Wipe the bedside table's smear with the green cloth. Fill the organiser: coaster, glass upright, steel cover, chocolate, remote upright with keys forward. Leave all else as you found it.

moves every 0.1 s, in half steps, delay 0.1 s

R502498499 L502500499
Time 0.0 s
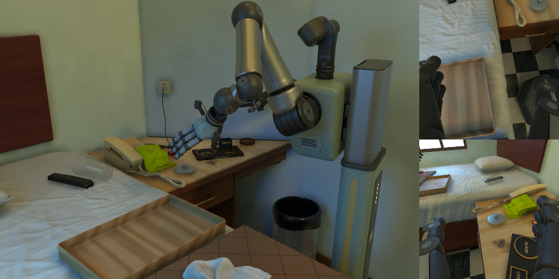C519 R534632742417515446445499584126t500425645i523574647m500574647r477574647e651655747 L486620574459577548583510555126t500576645i523426647m500426647r477426647e528521597

R502496499 L502496499
R502488499e498490501 L501490497e500492500
R501480497e500480500 L501482497e497482499
R501472497e500472500 L502474499e497472499
R501464497e499464498 L502464499e497464499
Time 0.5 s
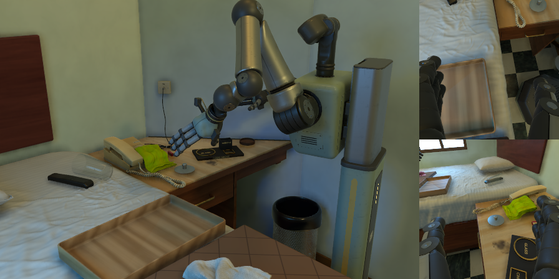C519 R534628742417515446445499584126t500425645i523574647m500574647r477574647e651651747 L486616574459578548583510555126t500576645i523426647m500426647r477426647e528517597

R502456499e498458501 L502456496e498458501
R502448499e498456504 L502450496e502458503
R502446499e496456505 L502448499e506456506
R503452498e497456502 L502452499e505458504
R501456497e498458501 L502456499e501458502
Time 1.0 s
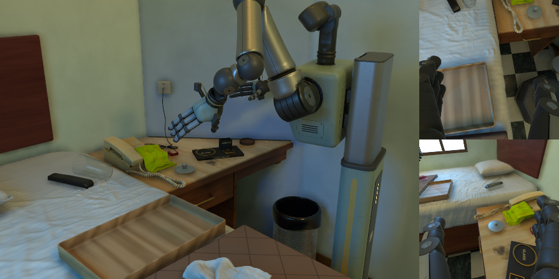C519 R534615742417515446445499584126t500425645i523574647m500574647r477574647e651639747 L486603574459578548583510555126t500576645i523426647m500426647r477426647e529505597

R501456497e500458500 L501458497e498460501
R501456497e498458501 L501458497e498460501
R502458499e500460500 L501460497e497460499
R502458499e500458500 L502458499e498460501
R502458499e500458500 L502460499e498460501
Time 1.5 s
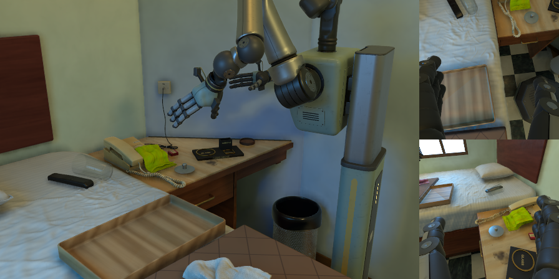C519 R534604742417515446445499584126t500425645i523574647m500574647r477574647e651628748 L486592574459578548583510555126t500576645i523426647m500426647r477426647e529494597

R501460497e500460500 L503460498e497460499
R501458497e498460501 L501458497e498460501
R502458496e498460501 L501460497e498460501
R503458498e500458500 L502460499e497460499
R502458499e500458500 L503458498e498458501
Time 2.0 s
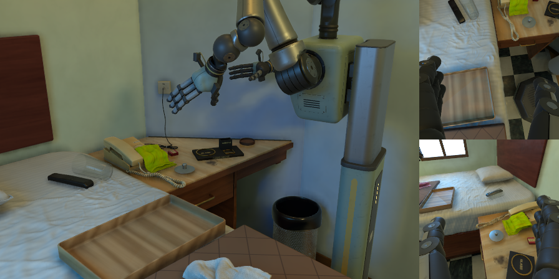C519 R534593742417515446445499584126t500425645i523574647m500574647r477574647e651617747 L486581574459578548583510555126t500576645i523426647m500426647r477426647e529483597

R502456499e498458501 L502456496e500458500
R501454497e498458501 L501456497e501458502
R501458497e498460501 L502460499e497460499
R501456497e498458501 L502458499e498460501
R502458499e500458500 L501458497e498460501
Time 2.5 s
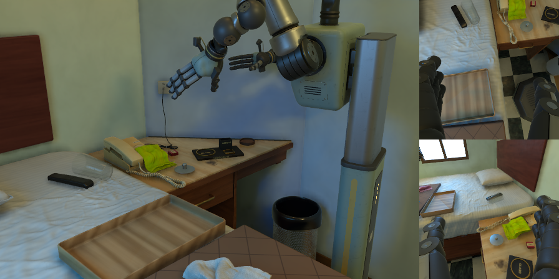C519 R534582742417515446445499584126t500425645i523574647m500574647r477574647e651606748 L486569574459577548583510555126t500576645i523426647m500426647r477426647e529471597

R503458498e500458500 L501458497e498460501
R503458498e500458500 L502458499e497458499
R501456497e498458501 L503456498e498458501
R501456497e498458501 L502458496e498458501
R501458497e498458501 L501460497e497460499
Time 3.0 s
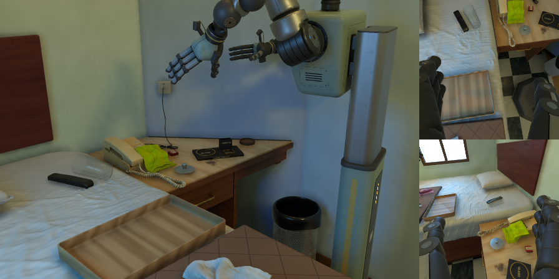C519 R534570742417515446445499584126t500425645i523574647m500574647r477574647e651594747 L486558574459578548583510555126t500576645i523426647m500426647r477426647e529460597

R502464499e502460499 L501466497e493462497
R502472499e502466496 L502474499e491466497
R502482496e501478497 L503484498e493480497
L502492496
L501496497
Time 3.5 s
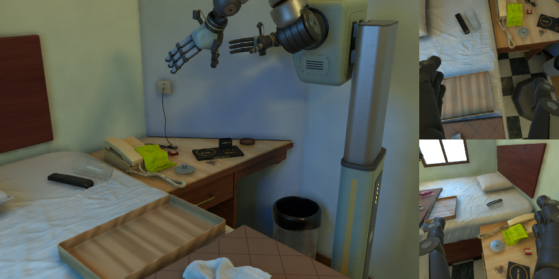C519 R534565742417515446445499584126t500425645i523574647m500574647r477574647e651587747 L486552574459578548583510555126t500576645i523426647m500426647r477426647e528453597

R502496499
hold
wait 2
L502500496
L500502493498498501500
L494506487497494499500
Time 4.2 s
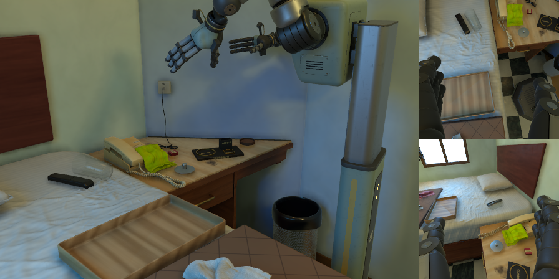C519 R534564742417515446445499584126t500425645i523574647m500574647r477574647e651587747 L486552574459578548583510555126t500576645i523426647m500426647r477426647e528453597

L489508481494492499500
L486512476492490498500e475516520
L483516471489488498500e466522525
L480518463486484500500e465526526
L478520457484482501500e463530527
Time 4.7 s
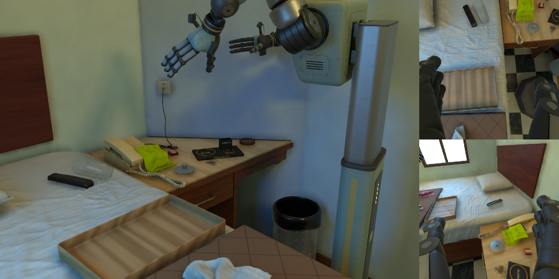C519 R534564742417515446445499584126t500425645i523574647m500574647r477574647e651587747 L482556568456581538578514562126t500576645i523426647m500426647r477426647e521458601

L476522451481482501500e460534527
L475522445478480500500e455542530
L473522439477480501500e453548534
L471520435475480505500e453556534
L470518431473480506500e450562536
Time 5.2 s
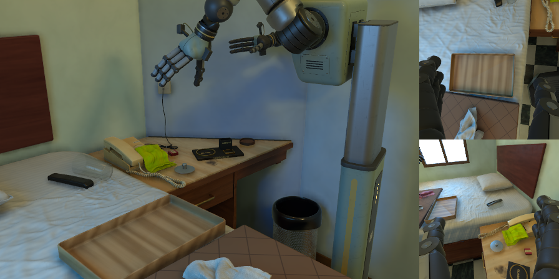C519 R534565742417515446445499584126t500425645i523574647m500574647r477574647e651587747 L474562553451586513566527570126t500576645i523426647m500426647r477426647e509469608

L472516430470480506500e451568535
L471512428467484508500e452576537
L468508427466486511500e452586537
L466502431467488512500e456590535
L465500434466492513500e460594530
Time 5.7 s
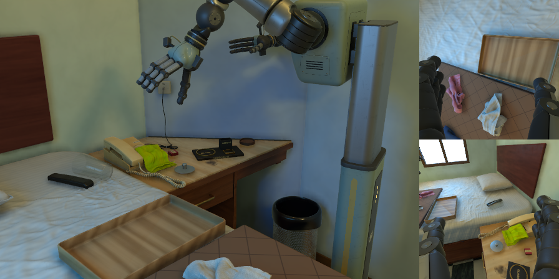C519 R534565742417515446445499584126t500425645i523574647m500574647r477574647e651587747 L465566534445581481551551569126t500576645i523426647m500426647r477426647e496490616

L465496441464496515500e465602531
L464494450466500513500e471608529
L459492457466504513500e477612523
L458494466467508515500e482612517
L457496476468512514500e490616517
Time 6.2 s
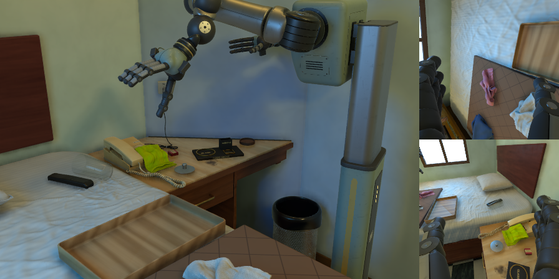C519 R534564742417515446445499584126t500425645i523574647m500574647r477574647e651587747 L454565519436564457543576549126t500576645i523426647m500426647r477426647e488517622

L457498486470516513500e499622513
L459502496475520512500e503618505
L461508507478524510500e511612498
L463514513481526508500e515608497
L466522521484528506500e520608494
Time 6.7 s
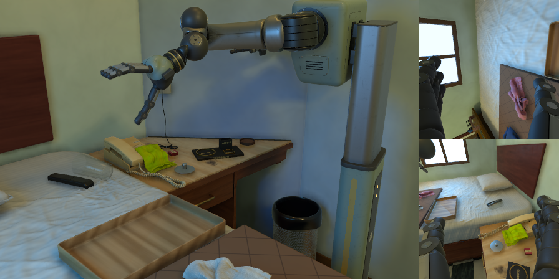C519 R534564742417515446445499584126t500425645i523574647m500574647r477574647e651587747 L442565518422546456540589521126t500576645i523426647m500426647r477426647e489547622

L470528527486530504500e528602491
L478534532489530502500e531594489
L485538534493530500500e534586487
L489540534496528498500e535578484
L495544535498528497500e537568483
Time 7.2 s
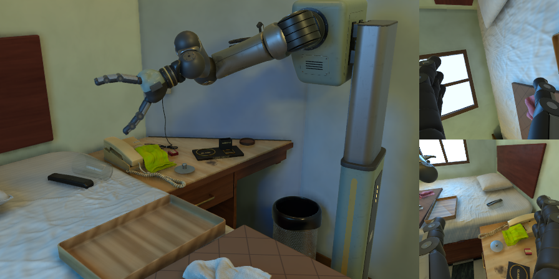C519 R534564742417515446445499584126t500425645i523574647m500574647r477574647e651587747 L435574527412541475542591501126t500576645i523426647m500426647r477426647e498573618

L499544534499526496500e534558482
L503544534501524494500e532552483
L507542529503522493500e532548483
L511542527504520492500e532542483
L511538524503518493500e528536484
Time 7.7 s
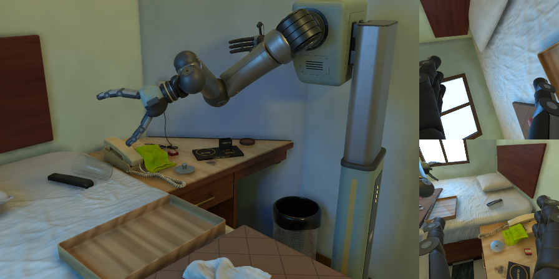C519 R534564742417515446445499584126t500425645i523574647m500574647r477574647e651587747 L435587536411546495546588492126t500576645i523426647m500426647r477426647e507588612

L511532519503516493500e523528487
L511526517503514493500e521524488
L511520512504510495500e516518492
L510516508503506498500e510512493
L507508503502504499500e507508496
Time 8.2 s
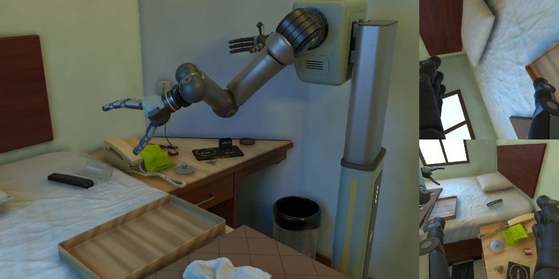C519 R534565742417515446445499584126t500425645i523574647m500574647r477574647e651587747 L438594542414550507549586488126t500576645i523426647m500426647r477426647e513594609

Le502502499
L502500499
hold
hold
hold
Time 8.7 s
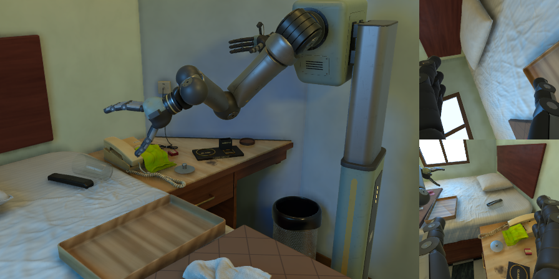C519 R534564742417515446445499584126t500425645i523574647m500574647r477574647e651587747 L438595542414551508550586488126t500576645i523426647m500426647r477426647e513595609

hold
L502498496
hold
L502498496
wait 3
R502500499
R499506498506502501500
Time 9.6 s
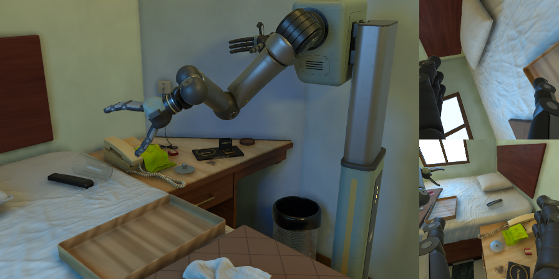C519 R534565742417515446445499584126t500425645i523574647m500574647r477574647e651587747 L438595542414551508550586488126t500576645i523426647m500426647r477426647e513595609

R493518497511502502500
R491530497518502502500e494508494
R488542496526504502500e493512490
R485554496534504504500e497514488
R484564494541504504500e498514487
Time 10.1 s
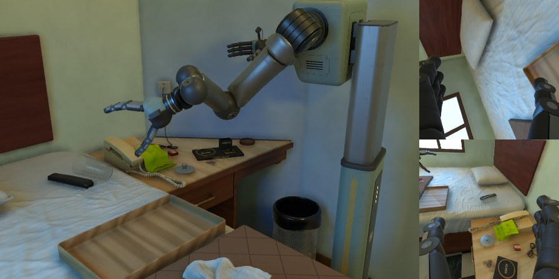C519 R530574742415523452448481583126t500425645i523574647m500574647r477574647e651589745 L438595542414551508550586488126t500576645i523426647m500426647r477426647e513595609

R483572492547502502500e497516485
R486580490552500501500e496518483
R489586491558498500500e497520481
R492588488561494498500e495520479
R497592485564490495500e496520476
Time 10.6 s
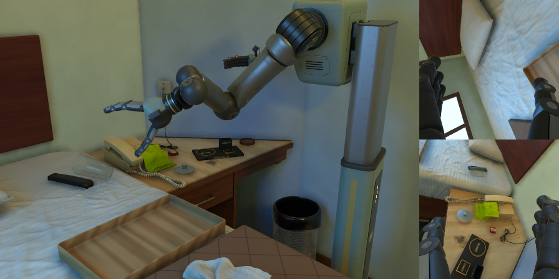C519 R526597740416542467447443563126t500425645i523574647m500574647r477574647e651595739 L438595542414551508550586488126t500576645i523426647m500426647r477426647e513595609

R502594482568486493500e497522473
R509590482570482489500e497522473
R514586481569478488500e495520475
R518580481567474484500e495518475
R522574478564472484500e497518473
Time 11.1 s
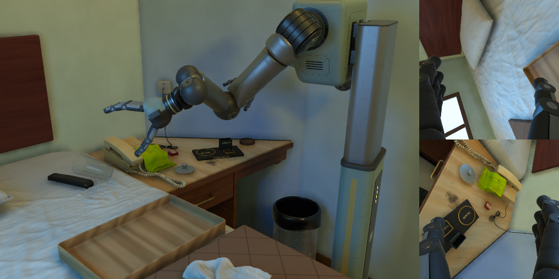C519 R529622736426566487433426508126t500425645i523574647m500574647r477574647e650600732 L438595542414551508550586488126t500576645i523426647m500426647r477426647e513595609

R524566479559470484500e497518473
R525558480555468482500e496516476
R527548482550468481500e494514477
R527542482545470482500e494512477
R525536483538472482500e497512481
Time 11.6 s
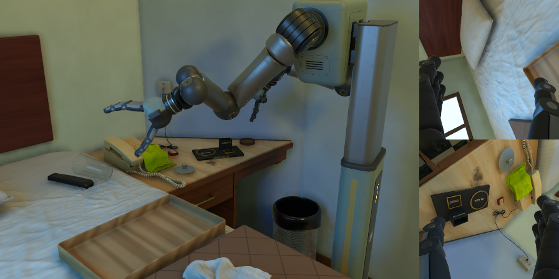C519 R536638731439579503428447455126t500425645i523574647m500574647r477574647e651605725 L438595542414551508550586488126t500576645i523426647m500426647r477426647e513595609

R523528484532476483500e496510483
R520520487527480487500e498508487
R515514490519484489500e498506489
R512508492513488494500e496504493
R508504497507494496500e498504497
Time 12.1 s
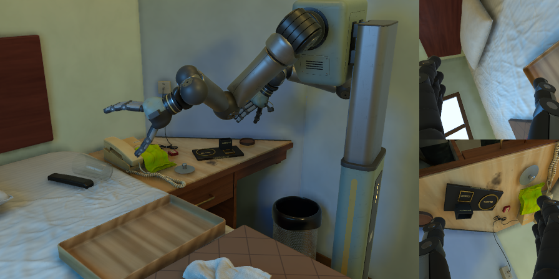C519 R540643728448584512433468433126t500425645i523574647m500574647r477574647e651606721 L438595542414551508550586488126t500576645i523426647m500426647r477426647e513595609

R504502499503498498500
hold
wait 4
R503498498
hold
hold
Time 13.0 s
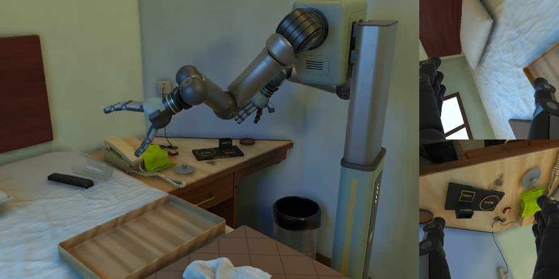C519 R541644728448585512434470432126t500425645i523574647m500574647r477574647e651606721 L438595542414551508550586488126t500576645i523426647m500426647r477426647e513595609

R503498501 L502498503
L497498524501502497500
L491498547499504496500
L484498573498504494500
L479498591498506494500
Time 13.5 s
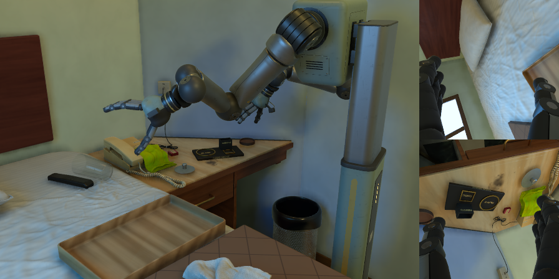C519 R541644728448585512434470432126t500425645i523574647m500574647r477574647e651606721 L436595549416553509551585487126t500576645i523426647m500426647r477426647e518597613

L479498598500508493500
L478498599500508493500
L478498599498508494500
L478498599500508493500
L478498599499508491500
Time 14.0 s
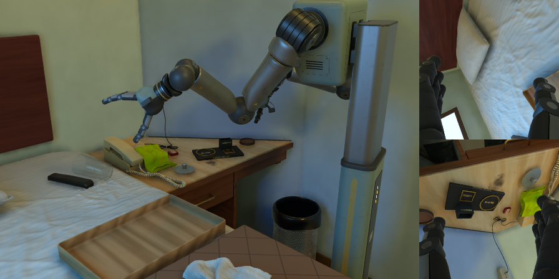C519 R541644728448585512434470432126t500425645i523574647m500574647r477574647e651606721 L430595576420559514556581482126t500576645i523426647m500426647r477426647e529603614

L478498597499508491500
L478498597500508493500e493506471
L478498597500508493500e482498483
L476496600500508493500e481494489
L477496598500508493500e476490497
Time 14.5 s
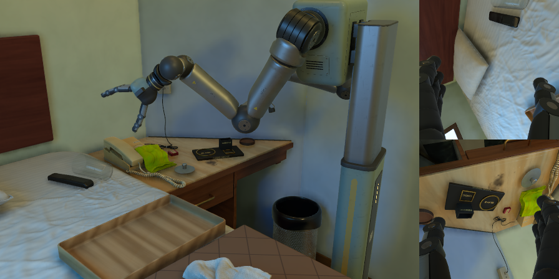C519 R541644728448585512434469432126t500425645i523574647m500574647r477574647e651606721 L423596603426565518561576477126t500576645i523426647m500426647r477426647e528606604

L478496599500508493500e469482511
L478496597500508493500
L478496592498508494500
L480496588498508494500
L486496569501506494500
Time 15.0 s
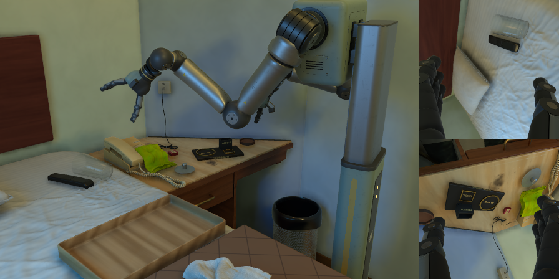C519 R541644728448585512434469432126t500425645i523574647m500574647r477574647e651606721 L416596629433571522565571472126t500576645i523426647m500426647r477426647e519600609

L491496547502504496500
L497496524
hold
hold
hold
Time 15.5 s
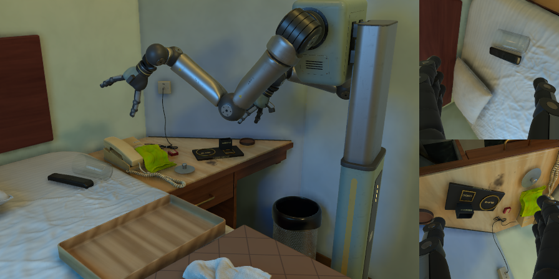C519 R541644728448585512434469432126t500425645i523574647m500574647r477574647e651606721 L414595639435572524566569471126t500576645i523426647m500426647r477426647e518597613

hold
B506502493
B517506482
B529510470
B539512460
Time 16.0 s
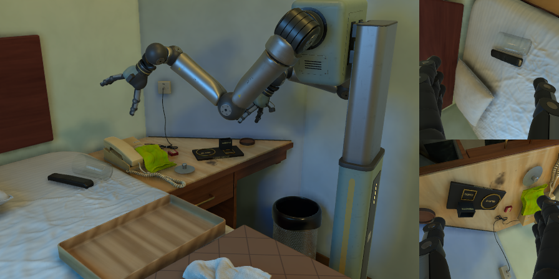C519 R541643732448584514431469434126t500425645i523574647m500574647r477574647e649606720 L411594646435572527564570469126t500576645i523426647m500426647r477426647e511597620

B547514451
B551516446
B552516444
B550515446
B546513451
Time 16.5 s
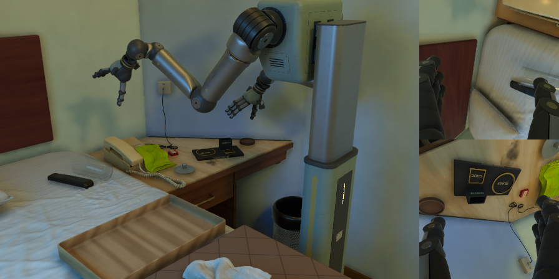C519 R535644752453585524420470448126t500425645i523574647m500574647r477574647e640606720 L391596693442572538558569457126t500576645i523426647m500426647r477426647e485597648

B537511460
B529509469
B517506482
hold
hold
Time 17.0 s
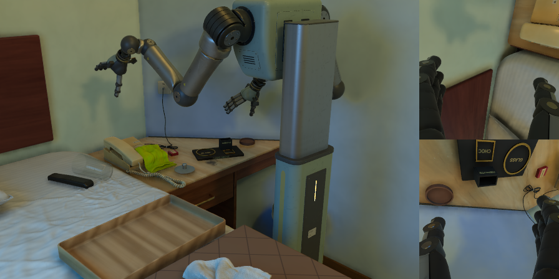C519 R534644765456585529414470458126t500425645i523574647m500574647r477574647e636606720 L384596723447572545552569450126t500576645i523426647m500426647r477426647e474598663

hold
hold
hold
hold
hold
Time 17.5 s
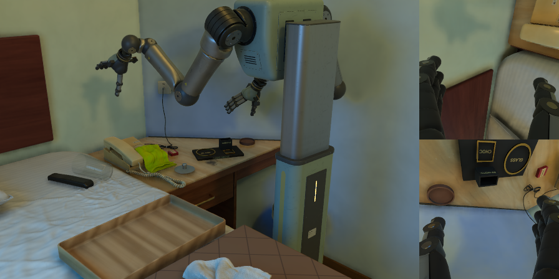C519 R535644764455585529415469458126t500425645i523574647m500574647r477574647e636606720 L385595722447572545552569450126t500576645i523426647m500426647r477426647e475597663

hold
hold
hold
Li500499500r500499500
Li500494497r500494497
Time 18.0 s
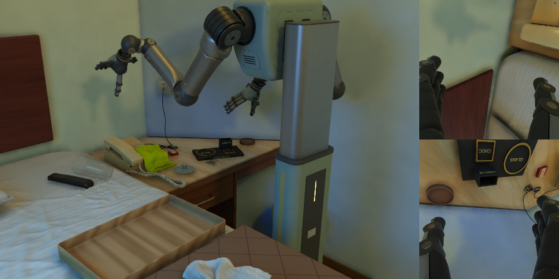C519 R535644764455585529415469458126t500425645i523574647m500574647r477574647e636606720 L385595722447572545552569451126t500576645i523426647m500426647r477426647e475597663

Li500484492r500484492
Li500480489r500480489
Li500482489r500482489
Li500487491r500487491
Li500490492r500490492
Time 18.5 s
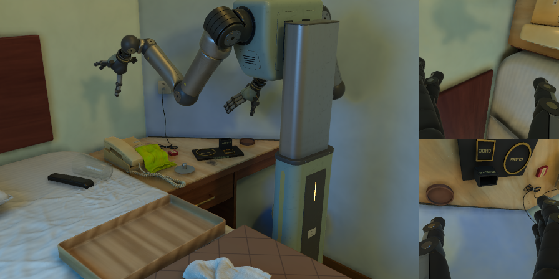C519 R535644764455585529415469458126t500425645i523574647m500574647r477574647e636606720 L385595722447572545552569451126t500576645i523405636m500426647r477405636e475597663

hold
hold
Ri500501500r500501500
Ri500507497r500507497
Ri500516492r500516492
Ri500519489r500518490
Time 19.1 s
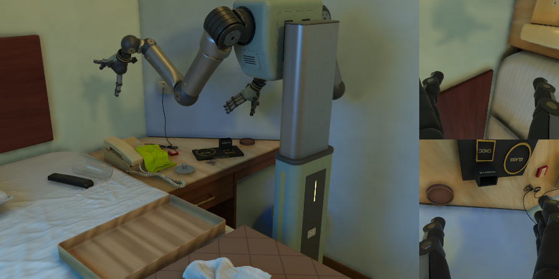C519 R535644764455585529415469458126t500425645i523580644m500574647r477580644e636606720 L385595722447572545552569451126t500576645i523399630m500426647r477399630e475597663

Ri500514492r500520487
Ri500513491r500515490
Ri500510492r500510492
Ri500509493r500506495
hold
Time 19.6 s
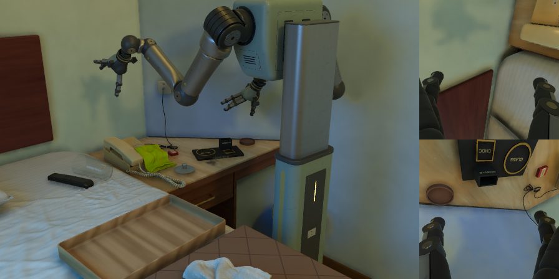C519 R535644764455585529415469458126t500424645i523600631m500574647r477601630e636606720 L385595722447572545552569451126t500576645i523399630m500426647r477399630e475597663

R502502504t500503500m500498500 L505504496497502500500t500498500m500503500
R509514519498502493500t500506500m500494500 L518522496492510501500t500494500m500506500
R517530537497506488500t500509500m500491500 L534542495485516504500t500491500m500509500
R521546555495508484500t500510500m500490500 L545560496479522505500t500489500m500510500
R524558565494508481500t500510500m500490500 L551570495476526505500t500490500m500510500
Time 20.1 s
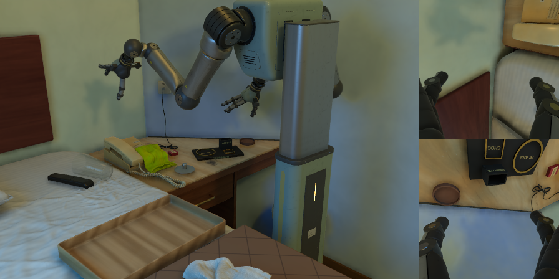C519 R538650772463589528411475462114t500433645i523603629m500565647r477603629e633606725 L391604722450575543545565438114t500567645i523399630m500435647r477399630e478602658

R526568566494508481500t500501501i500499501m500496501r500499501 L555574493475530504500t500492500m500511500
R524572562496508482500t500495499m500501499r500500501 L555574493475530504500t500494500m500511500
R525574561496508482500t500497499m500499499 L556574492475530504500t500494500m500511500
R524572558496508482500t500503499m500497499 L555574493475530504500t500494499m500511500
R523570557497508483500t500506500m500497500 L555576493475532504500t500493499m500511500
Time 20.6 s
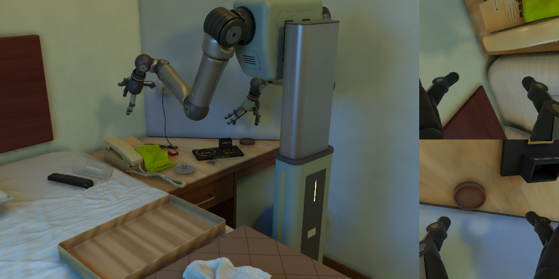C519 R545670789481595525405489470107t500434645i523602630m500559646r477602630e626604733 L406625720458583536522548415088t500557646i523399630m500451647r477399630e486609648

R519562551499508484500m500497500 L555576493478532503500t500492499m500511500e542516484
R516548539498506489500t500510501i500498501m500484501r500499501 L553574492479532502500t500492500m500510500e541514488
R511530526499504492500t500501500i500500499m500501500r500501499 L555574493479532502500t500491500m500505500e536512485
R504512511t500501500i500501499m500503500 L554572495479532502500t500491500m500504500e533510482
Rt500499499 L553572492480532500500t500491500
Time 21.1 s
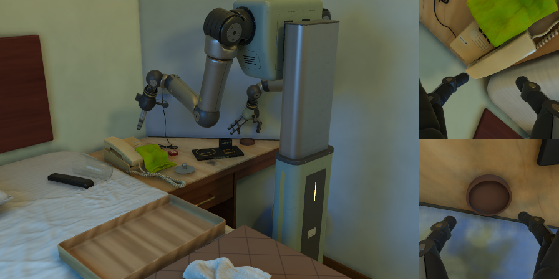C519 R548682799492597524403498474096t500440646i523601630m500555647r477601631e620603739 L420646719466589529493529404066t500546645i523399630m500463647r477399630e497614642

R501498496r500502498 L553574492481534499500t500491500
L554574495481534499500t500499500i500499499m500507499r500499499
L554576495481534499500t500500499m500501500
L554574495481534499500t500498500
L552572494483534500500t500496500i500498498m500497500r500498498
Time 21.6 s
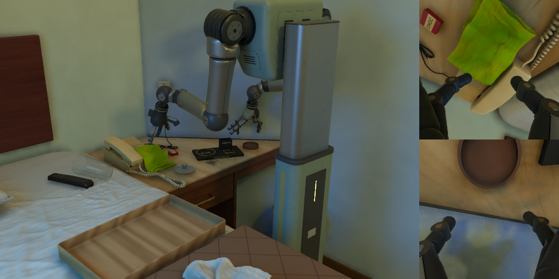C519 R549682799492597524403498474099t500441645i523603629m500557647r477601631e620603739 L435666718475594522463511408057t500541645i523399631m500466647r477399631e504616637

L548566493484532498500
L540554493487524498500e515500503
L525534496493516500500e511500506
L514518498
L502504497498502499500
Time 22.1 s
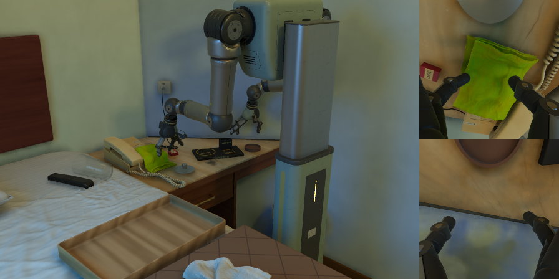C519 R549682799492597524403498474099t500441645i523603629m500557647r477601631e620603739 L444679717479596516445502416055t500538645i523399631m500464647r477399631e507616636

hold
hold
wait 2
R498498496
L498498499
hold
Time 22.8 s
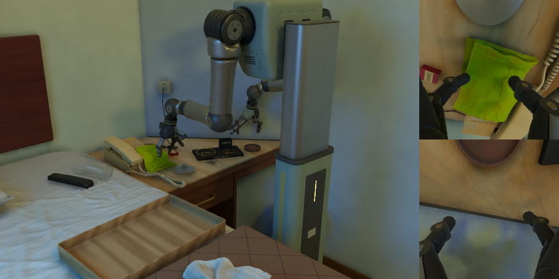C519 R548682799492597524403498474099t500441645i523603629m500557647r477601631e620603739 L444679717480597516445502416055t500538645i523399631m500464647r477399631e507616637

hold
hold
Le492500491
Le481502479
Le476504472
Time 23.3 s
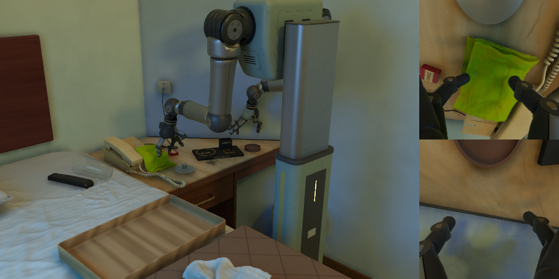C519 R548682799492597524403498474099t500441645i523603629m500557647r477601631e620603739 L444679717480597516445502416055t500537645i523399631m500464647r477399631e505616634

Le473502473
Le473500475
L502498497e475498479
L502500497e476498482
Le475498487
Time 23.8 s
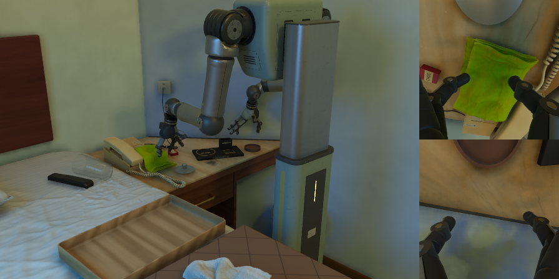C519 R548682799492597524403498474099t500441645i523603629m500557647r477601631e620603739 L444679717479597516445502416055t500537645i523399631m500464646r477399631e497616627

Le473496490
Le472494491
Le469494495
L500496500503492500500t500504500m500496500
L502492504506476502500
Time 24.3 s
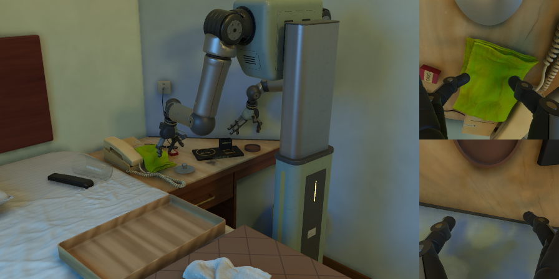C519 R548682799492597524403498474099t500441645i523603629m500557647r477601631e620603739 L444679717479596516447503415056t500538645i523399631m500464646r477399631e490615625

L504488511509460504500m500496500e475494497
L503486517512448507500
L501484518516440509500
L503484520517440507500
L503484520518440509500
